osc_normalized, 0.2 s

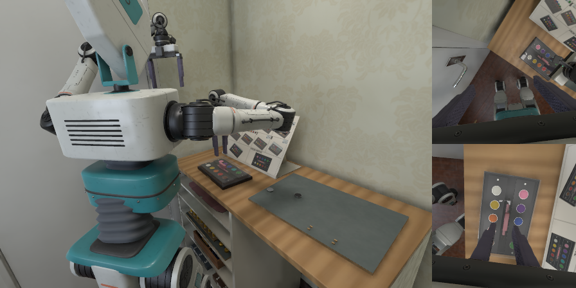R 407 -204 118, 1 0 -100, 69 -72 0, 36. L 439 37 436, 0 0 -100, 0 -100 0, 128. Base. Camera -470 -430 480, 91 26 -33, 25 -97 -7

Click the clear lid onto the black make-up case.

[-0.058, 0.047, 0.202, 0.000, 0.000, 0.000, 0.44, 0.000, 0.000, 0.000, 0.000, 0.000, 0.000, -1.00, 0.000, 0.000, 0.000]
